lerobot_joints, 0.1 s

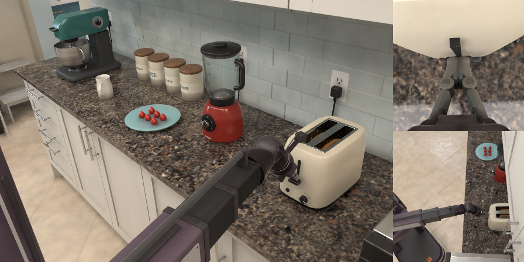R joints -58 96 96 -11 -51 -162, 490 661 114, 45 45 -77, 70 -71 -1, 0. Torso joints 674. Camera 311 -217 783, -9 86 -50, 100 7 -6
{"j1.pos": -58.4, "j2.pos": 96.0, "j3.pos": 96.0, "j4.pos": -10.9, "j5.pos": -51.5, "j6.pos": -162.2, "grip.pos": 0, "t1.pos": 674.2}

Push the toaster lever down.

{"j1.pos": -58.4, "j2.pos": 95.8, "j3.pos": 95.8, "j4.pos": -10.9, "j5.pos": -51.4, "j6.pos": -162.2, "grip.pos": 0, "t1.pos": 668.2}
